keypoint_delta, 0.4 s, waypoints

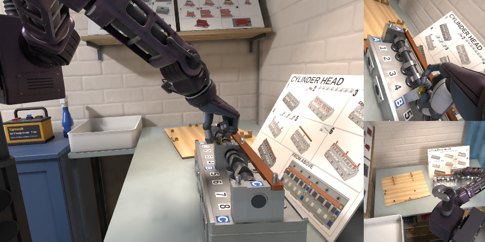R 76 163 514, 0 100 0, 87 0 50, 7, tips 8 25 89, 23 52 91, 5 38 58, -8 35 52, -18 33 48. Base. Camera 294, -1 21 98, 100 5 0

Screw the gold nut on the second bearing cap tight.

R499499499508500506496500498t503510498i497489497m500500499r500500499l500500500 B500500500
